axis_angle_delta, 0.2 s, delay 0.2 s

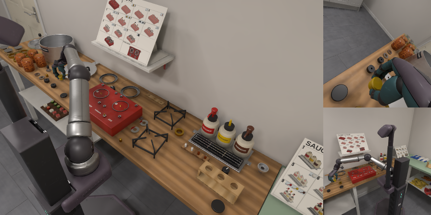R 354 651 113, 0 0 -100, -34 94 0, 20, tips 15 26 124, 24 61 126, 6 62 125, -10 42 56, -22 42 51. Base. Camera -203 -621 942, 60 46 -65, 64 -77 5

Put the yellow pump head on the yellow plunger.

position: -0.1 -1.9 0.9; rotation: -0.03 0.03 -1.00 3.0; gripper: 0.5; thumb: 0.2 1.5 -0.4; index: -0.2 -0.9 -0.2; middle: 0.0 -0.6 -0.2; ring: 0.0 0.0 0.0; little: 0.1 -0.1 0.0
